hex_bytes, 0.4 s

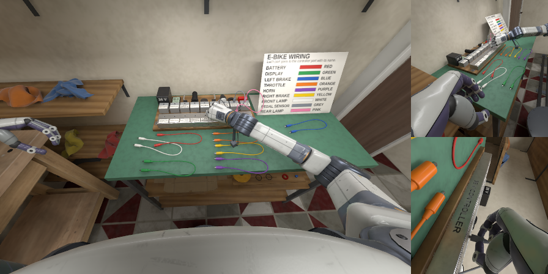R 52 463 530, 3 43 90, -99 -11 9, 1, tips 16 35 106, 19 56 108, 6 45 63, -11 43 56, -22 42 51. L -495 356 242, 50 84 -22, -61 15 -78, 24, tips 15 -28 124, 21 -66 125, 4 -66 125, -12 -67 122, -27 -69 109. Base. Camera 539, 0 79 61, 100 0 0

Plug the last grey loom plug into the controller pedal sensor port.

8327FA810800800800FFF800800800800800800800800800800800800800800800800800800800800800C1A800800800800800800800800800800800800800800800800800800
